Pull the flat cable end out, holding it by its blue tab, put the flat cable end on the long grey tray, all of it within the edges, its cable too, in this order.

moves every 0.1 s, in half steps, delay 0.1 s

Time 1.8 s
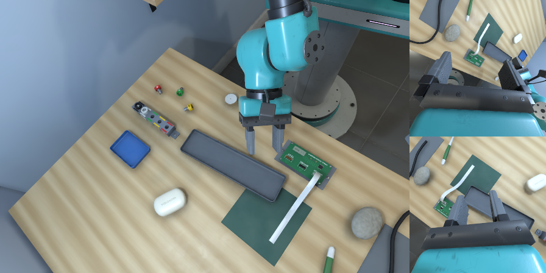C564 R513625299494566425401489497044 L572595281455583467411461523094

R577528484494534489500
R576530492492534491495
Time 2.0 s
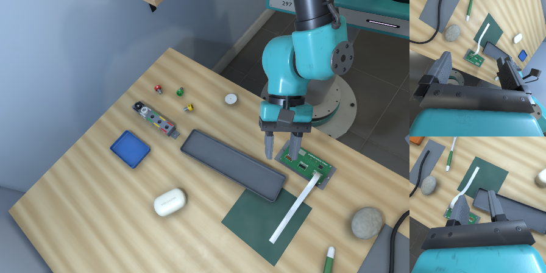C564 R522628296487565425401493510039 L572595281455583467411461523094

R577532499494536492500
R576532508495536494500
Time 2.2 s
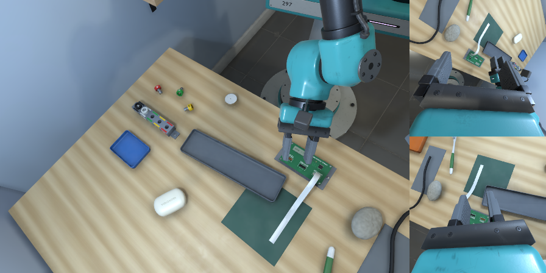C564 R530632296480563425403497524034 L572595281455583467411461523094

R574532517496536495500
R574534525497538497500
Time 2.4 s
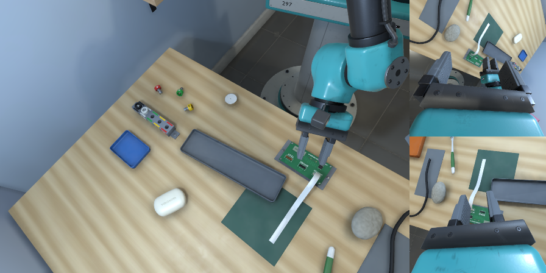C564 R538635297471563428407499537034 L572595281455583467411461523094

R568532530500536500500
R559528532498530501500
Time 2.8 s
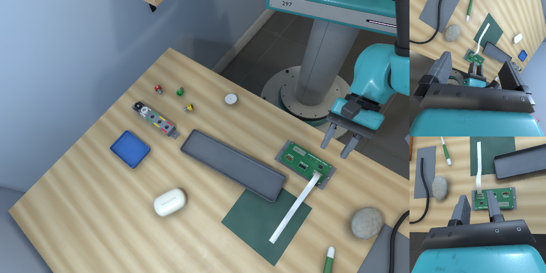C564 R552642303454562436419501559034 L572595281455583467411461523094

R513508510
R507504505500502500500
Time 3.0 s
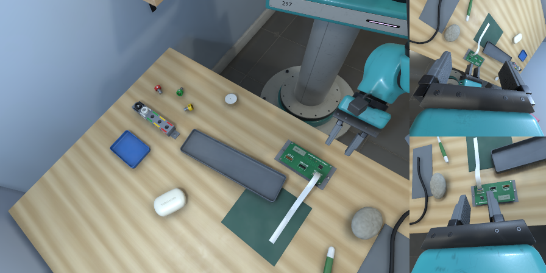C564 R554643305451561438422500562034 L572595281455583467411461523094

R501500502
hold
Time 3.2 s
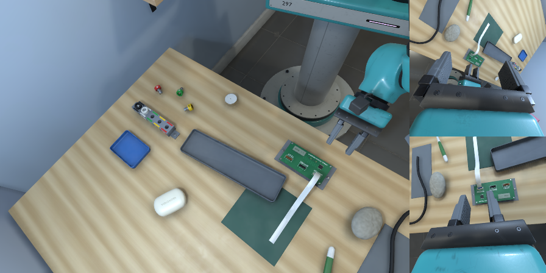C564 R555643305450561439422500563034 L572595281455583467411461523094

hold
R496504495502500499500
R490510488503500497500
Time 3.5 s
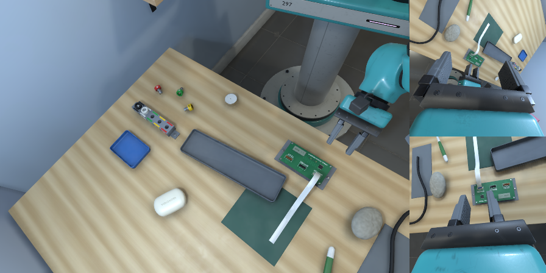C564 R555643305450561439422500563034 L572595281455583467411461523094

R478522476508502494500
R468536464511502491500
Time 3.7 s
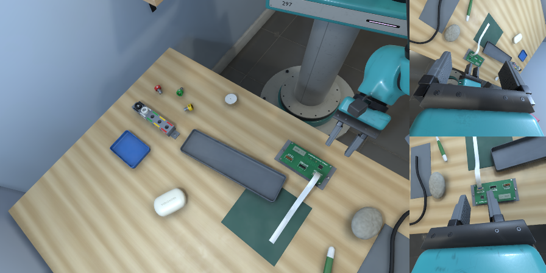C564 R554644304451563439422500563034 L572595281455583467411461523094

R464546459511502491500
R467552460508500494500
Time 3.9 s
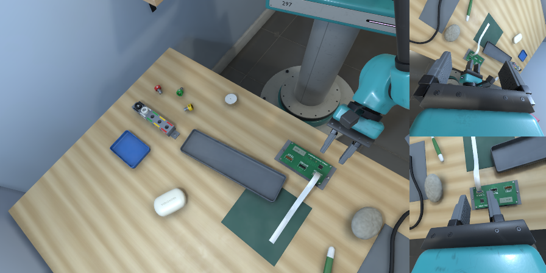C564 R551648300452567442423500564034 L572595281455583467411461523094

R473544467505500496500
R485532481503500497500
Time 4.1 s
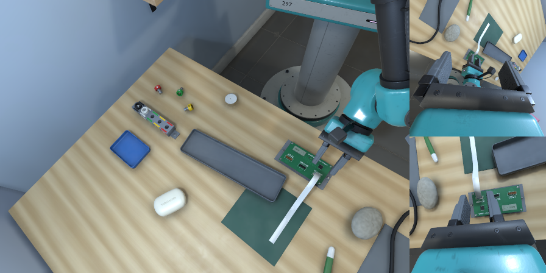C564 R547653296454569445423500564034 L572595281455583467411461523094

R492518491
hold
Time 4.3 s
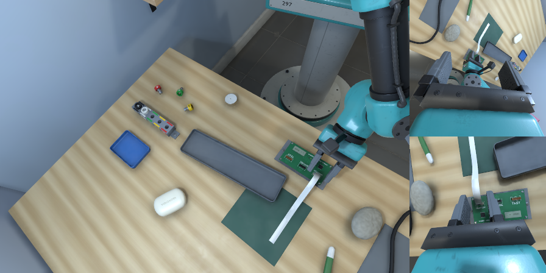C564 R545657293454571446423500564034 L572595281455583467411461523094

hold
R500500500500500500492
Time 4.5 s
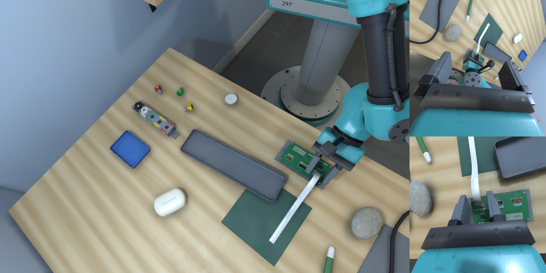C564 R545658293455571446423500564034 L572595281455583467411461523094

R499504498
R496506498
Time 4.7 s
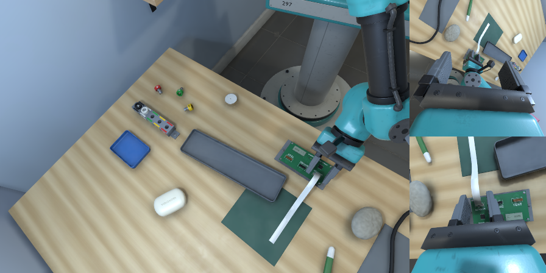C564 R545658293455571446423500564029 L572595281455583467411461523094

R496508498
R497508497
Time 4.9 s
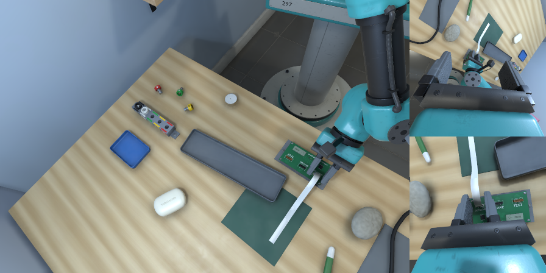C564 R544659293455571446423500564026 L572595281455583467411461523094

hold
hold
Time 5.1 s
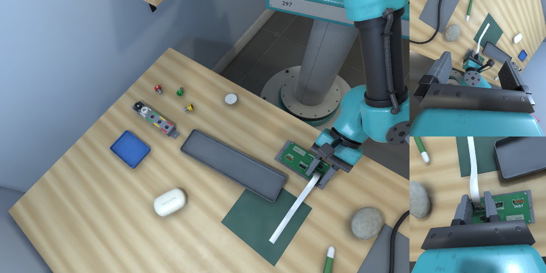C564 R544659293455571446423500564026 L572595281455583467411461523094

R500500500500500500474
hold
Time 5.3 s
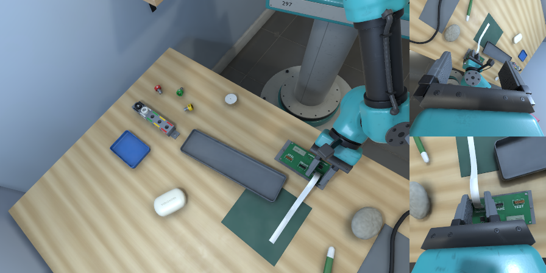C564 R544660292455571446423500564026 L572595281455583467411461523094

R500502500
hold
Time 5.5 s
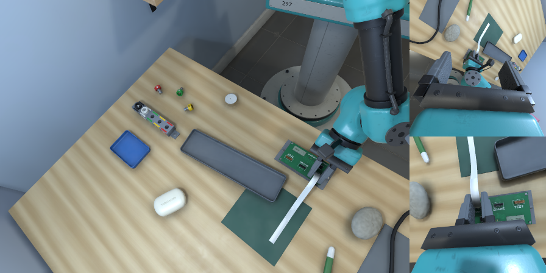C564 R544660292455571446423500564013 L572595281455583467411461523094

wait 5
R498496501
R498490501
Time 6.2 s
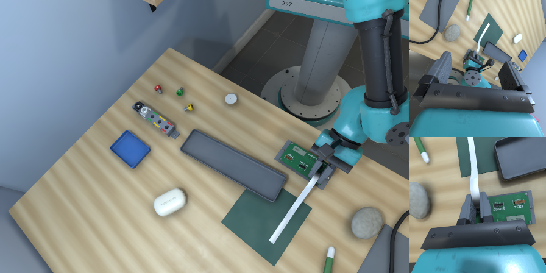C564 R544660292455571446423500564012 L572595281455583467411461523094

R498478501
R500466500
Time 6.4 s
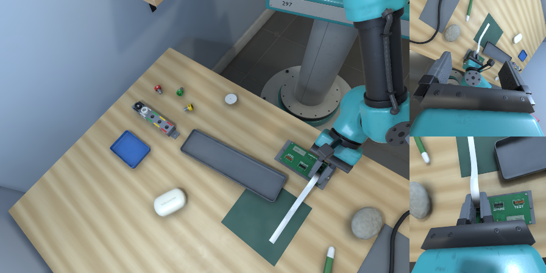C564 R544659292455571446423500564012 L572595281455583467411461523094

R499454498500498500500
R493442495500496500500
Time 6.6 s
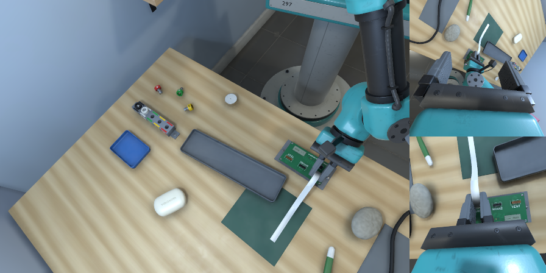C564 R544656293455571446423500564012 L572595281455583467411461523094

R487428490499494498500
R483420488499488498500
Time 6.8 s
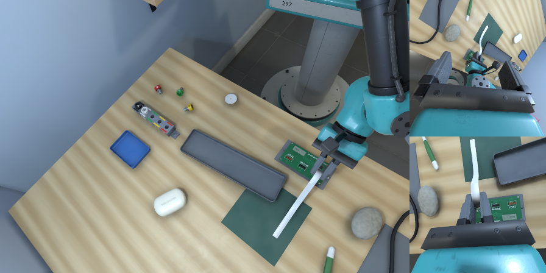C564 R543649292455571445422500563012 L572595281455583467411461523094

R476414489497480500500
R471412487494472499500
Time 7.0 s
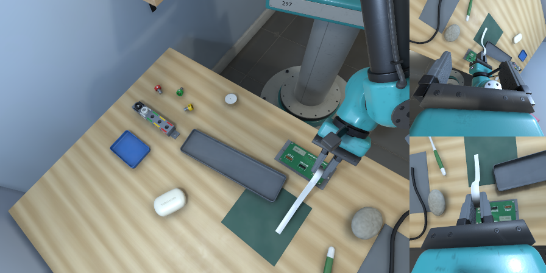C564 R541641291458570443420501560012 L572595281455583467411461523094

R470416488494468499500
R471426490493468501500
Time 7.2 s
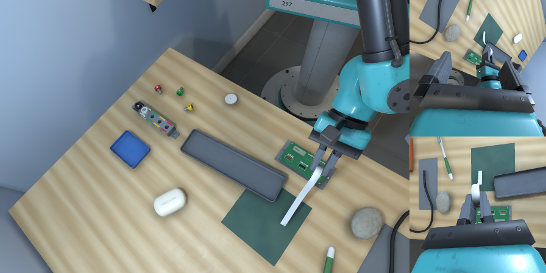C564 R538631290464569437414502551012 L572595281455583467411461523094

R471438490493468501500
R474452493496466501500
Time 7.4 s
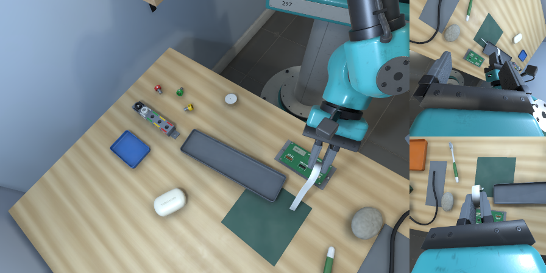C564 R535623289472568432409503541012 L572595281455583467411461523094

R475468495496470501500
R480482498497476500500
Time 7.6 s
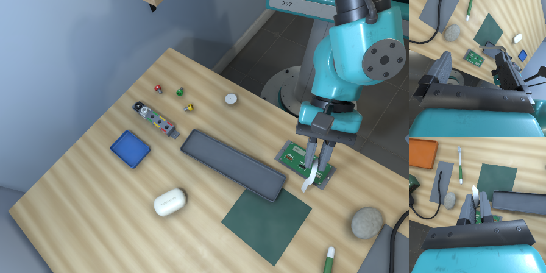C564 R532617288480566428404503529012 L572595281455583467411461523094

R487492500500484500500
R492498499500490500500
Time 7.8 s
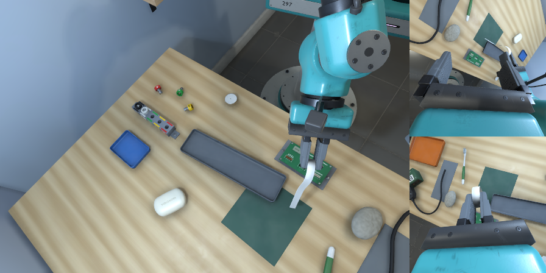C564 R530615287486565426402503521012 L572595281455583467411461523094

R497500500500494500500
hold
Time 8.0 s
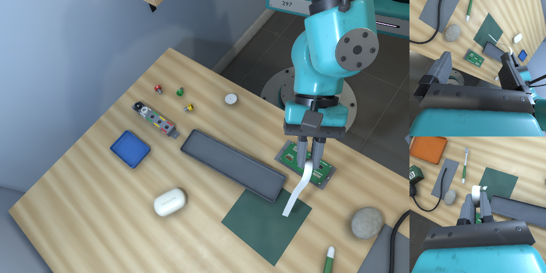C564 R529615288489565425401503516012 L572595281455583467411461523094

R500500500
hold
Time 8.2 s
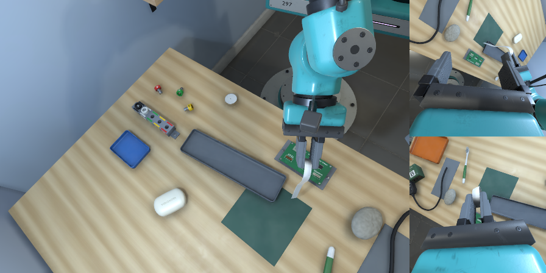C564 R529615288491565425401503514012 L572595281455583467411461523094

hold
hold
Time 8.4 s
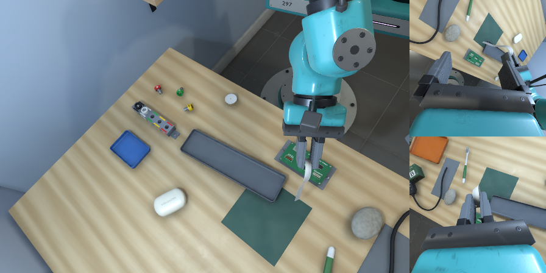C564 R529615287491565425401503514012 L572595281455583467411461523094

hold
hold
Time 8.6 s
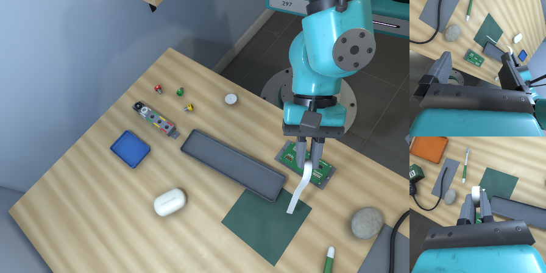C564 R529615287491565425401503515012 L572595281455583467411461523094

hold
R497500500500496500500
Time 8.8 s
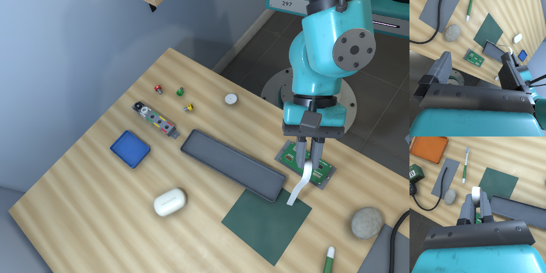C564 R529615287491565425401503515012 L572595281455583467411461523094

R494500499500492500500
R487500500498484501500
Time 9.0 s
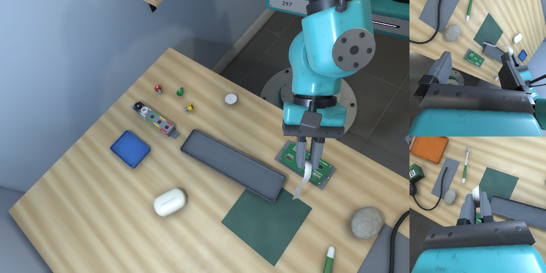C564 R529615287492565425401503513012 L572595281455583467411461523094

R484500503498476501500
R480502504501470502500
